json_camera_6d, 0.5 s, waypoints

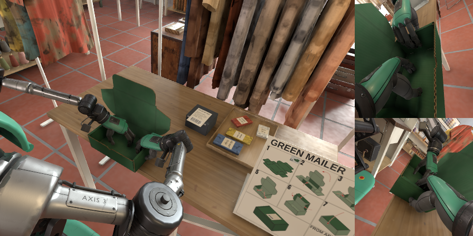R -131 153 837, -29 63 72, -82 -55 16, 16, tips 16 38 121, 22 69 126, 4 70 126, -13 70 122, -28 69 109. L -247 108 903, -7 75 66, -100 -5 -6, 53, tips 15 -14 124, 23 -82 125, 6 -81 125, -9 -41 65, -22 -39 58. Base. Camera 714, 7 -75 -66
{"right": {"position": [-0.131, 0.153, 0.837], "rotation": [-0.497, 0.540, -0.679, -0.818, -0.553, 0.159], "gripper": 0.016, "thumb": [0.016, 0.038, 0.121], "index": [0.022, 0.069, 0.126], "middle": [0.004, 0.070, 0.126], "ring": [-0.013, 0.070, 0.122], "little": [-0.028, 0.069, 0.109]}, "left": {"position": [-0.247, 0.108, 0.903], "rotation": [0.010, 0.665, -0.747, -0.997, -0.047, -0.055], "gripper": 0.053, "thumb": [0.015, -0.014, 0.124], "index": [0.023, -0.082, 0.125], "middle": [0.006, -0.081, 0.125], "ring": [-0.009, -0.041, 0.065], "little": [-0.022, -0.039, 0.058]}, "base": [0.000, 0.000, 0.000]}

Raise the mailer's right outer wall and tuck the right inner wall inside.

{"right": {"position": [-0.127, 0.153, 0.837], "rotation": [-0.503, 0.538, -0.677, -0.813, -0.560, 0.159], "gripper": 0.000, "thumb": [0.019, 0.061, 0.111], "index": [0.020, 0.049, 0.120], "middle": [0.005, 0.056, 0.122], "ring": [-0.013, 0.066, 0.121], "little": [-0.027, 0.066, 0.109]}, "left": {"position": [-0.252, 0.119, 0.912], "rotation": [0.012, 0.664, -0.748, -0.997, -0.049, -0.059], "gripper": 0.055, "thumb": [0.015, -0.013, 0.125], "index": [0.024, -0.081, 0.126], "middle": [0.006, -0.082, 0.125], "ring": [-0.010, -0.041, 0.063], "little": [-0.021, -0.039, 0.057]}, "base": [0.000, 0.000, -0.001]}
